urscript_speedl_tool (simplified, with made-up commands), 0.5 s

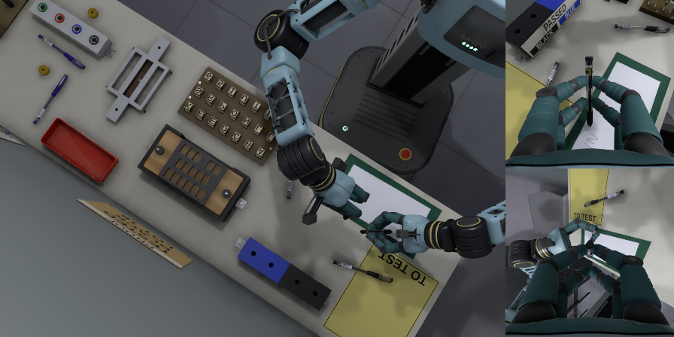R 203 993 34, 57 74 -37, -67 67 32, 3, tips 19 -9 130, 19 10 131, -19 5 130, -19 -5 130. L 282 1115 -22, -68 73 3, 4 0 100, 3, tips 19 9 130, 19 -10 131, -19 -10 130, -19 10 130. Base. Camera 1186, -1 99 11, 100 1 0

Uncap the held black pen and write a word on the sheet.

right: speedl(in_tool([0.000, 0.000, 0.000, 0.00, 0.00, 0.00]), a=5)
right: rq_move(255)
right: set_thumb([0.000, 0.000, 0.000])
right: set_index([0.000, 0.000, 0.000])
right: set_middle([0.000, 0.000, 0.000])
right: set_ring([0.000, 0.000, 0.000])
left: speedl(in_tool([-0.010, 0.021, 0.004, 0.00, 0.00, 0.00]), a=5)
left: rq_move(255)
left: set_thumb([0.000, 0.000, 0.000])
left: set_index([0.000, 0.000, 0.000])
left: set_middle([0.000, 0.000, 0.000])
left: set_ring([0.000, 0.000, 0.000])
set_base([0.000, 0.000, 0.000])
